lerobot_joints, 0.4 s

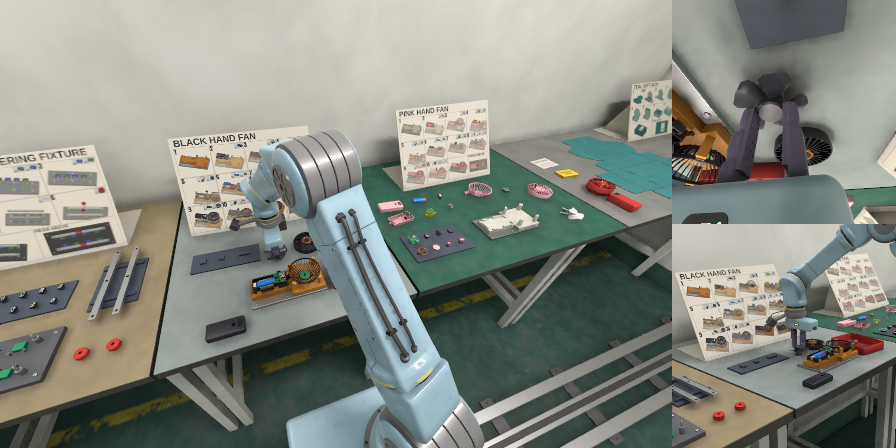R joints -19 36 -3 93 -14 60 89, 581 160 38, 0 0 -100, 100 0 0, 24. Torso joints 389. Base. Camera 20 158 584, 71 -24 -66, -32 -95 0
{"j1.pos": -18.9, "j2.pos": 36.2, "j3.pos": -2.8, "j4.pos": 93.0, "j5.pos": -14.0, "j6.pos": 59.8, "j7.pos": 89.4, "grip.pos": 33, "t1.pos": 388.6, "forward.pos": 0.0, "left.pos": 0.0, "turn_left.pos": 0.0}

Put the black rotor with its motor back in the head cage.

{"j1.pos": -19.0, "j2.pos": 35.2, "j3.pos": -2.9, "j4.pos": 92.8, "j5.pos": -14.5, "j6.pos": 61.2, "j7.pos": 89.0, "grip.pos": 25, "t1.pos": 388.7, "forward.pos": 0.0, "left.pos": -0.2, "turn_left.pos": 0.0}
